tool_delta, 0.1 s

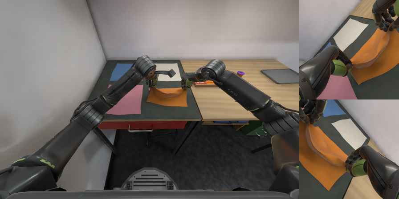R 209 427 461, 0 100 2, -24 -2 97, 0, tips 16 42 122, 21 57 125, 4 58 125, -13 54 122, -28 55 109. L 26 412 458, 0 100 1, -24 1 -97, 0, tips 16 -46 121, 16 -60 126, 4 -54 123, -12 -51 122, -27 -53 110. Base. Head 0 49. Camera 1323, 0 75 66, 100 0 0

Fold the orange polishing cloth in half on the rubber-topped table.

R497500488500500500499t500508497i500494498m500498499r500500500l500500500 L500499497500500500500t503478488i503522491m500505498r500500500l500500500
